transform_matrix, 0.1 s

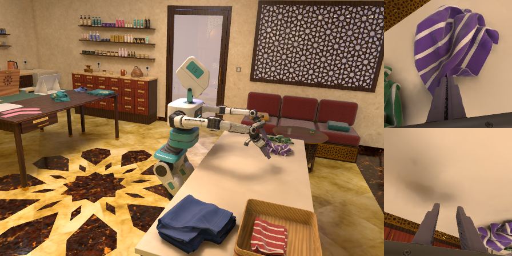R 698 -41 82, 52 32 -79, -52 86 1, 34. L 663 407 59, 56 -22 -80, -50 -86 -12, 2. Base. Camera 728 -2003 857, -29 91 -30, 95 31 5
right matrix: -0.678 -0.515 0.524 0.698 -0.401 0.857 0.324 -0.041 -0.615 0.010 -0.788 0.082; gripper: 0.034
left matrix: 0.662 -0.503 0.556 0.663 -0.468 -0.856 -0.219 0.407 0.586 -0.115 -0.802 0.059; gripper: 0.002
base: 0.000 0.000 0.000

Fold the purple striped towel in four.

right matrix: -0.678 -0.515 0.524 0.698 -0.401 0.857 0.323 -0.041 -0.615 0.009 -0.788 0.082
left matrix: 0.630 -0.522 0.574 0.655 -0.501 -0.839 -0.213 0.412 0.593 -0.154 -0.790 0.066; gripper: 0.003
